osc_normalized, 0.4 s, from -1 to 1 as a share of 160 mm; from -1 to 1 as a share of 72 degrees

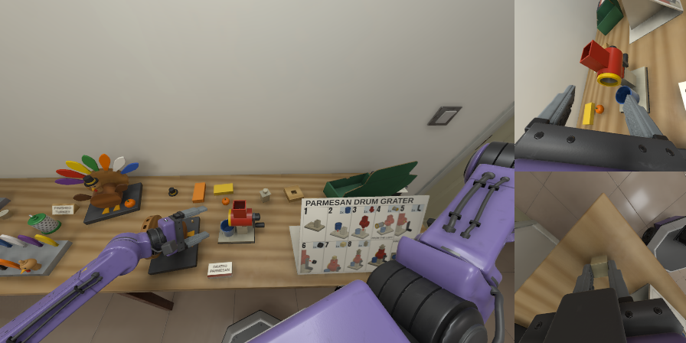R 82 -724 884, 0 0 -100, -57 82 0, 27. L 447 25 1038, 29 -87 -39, -53 20 -83, 80. Base. Camera 125 -31 1548, 65 -27 -71, -38 -92 0

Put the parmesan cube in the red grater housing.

[0.004, 0.004, 0.317, 0.000, 0.000, 0.004, 0.45, 0.000, 0.000, 0.000, 0.000, 0.000, 0.000, -0.70, 0.000, 0.000, 0.000]
